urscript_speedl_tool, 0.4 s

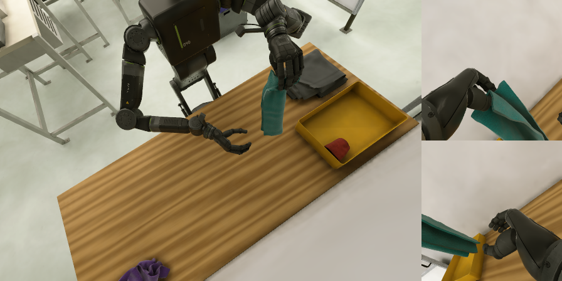R 45 767 345, 98 11 18, 18 0 -98, 43, tips 15 18 124, 21 76 125, 4 76 125, -12 77 122, -27 79 109. L 149 510 400, 11 79 -60, -14 61 78, 2, tips 12 -41 123, 22 -57 126, 4 -60 127, -13 -50 121, -28 -52 109. Base. Camera 1786, -12 91 40, 99 14 0

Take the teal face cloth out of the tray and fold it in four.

speedl(in_tool([0.000, 0.000, 0.000, 0.00, 0.00, 0.00]), a=5) # right
rq_move(139) # right
set_thumb([0.000, 0.000, 0.000]) # right
set_index([0.000, 0.000, 0.000]) # right
set_middle([0.000, 0.000, 0.000]) # right
set_ring([0.000, 0.000, 0.000]) # right
set_little([0.000, 0.000, 0.000]) # right
speedl(in_tool([0.000, 0.000, 0.000, 0.00, 0.00, 0.00]), a=5) # left
rq_move(255) # left
set_thumb([0.000, 0.000, 0.000]) # left
set_index([0.000, 0.000, 0.000]) # left
set_middle([0.000, 0.000, 0.000]) # left
set_ring([0.000, 0.000, 0.000]) # left
set_little([0.000, 0.000, 0.000]) # left
set_base([0.000, 0.000, 0.000])
